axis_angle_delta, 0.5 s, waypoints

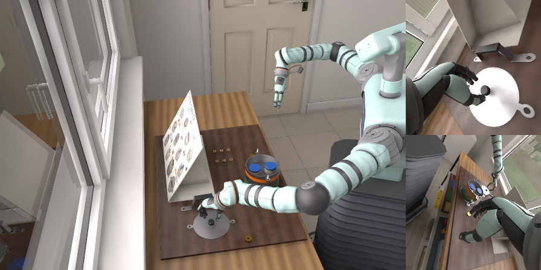R 429 -224 1015, 1 0 -100, 8 100 0, 48, tips 13 9 105, 20 69 106, 5 69 105. L 578 371 860, 0 0 -100, -99 10 0, 34, tips 12 -16 104, 20 -62 105, 5 -63 105. Base. Camera 280 1259 1954, 26 -75 -61, -95 -30 -4

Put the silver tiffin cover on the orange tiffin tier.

right position: 0.0 0.0 0.0; gripper: 4.8; thumb: 0.0 0.0 0.0; middle: 0.0 0.0 0.0
left position: 0.0 -0.2 -2.6; rotation: -0.78 -0.58 0.24 0.4; gripper: 3.4; thumb: 0.0 0.0 0.0; index: 0.0 0.0 0.0; middle: 0.0 0.1 0.0
base: 0.0 0.0 0.0
